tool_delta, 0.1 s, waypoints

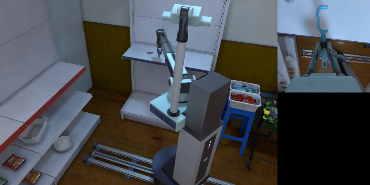R 205 1094 2107, 3 98 18, 98 0 -20, 17. Base. Camera 1621, 0 60 80, 100 1 0

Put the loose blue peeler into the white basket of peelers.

R499499499500500500483 B433460404
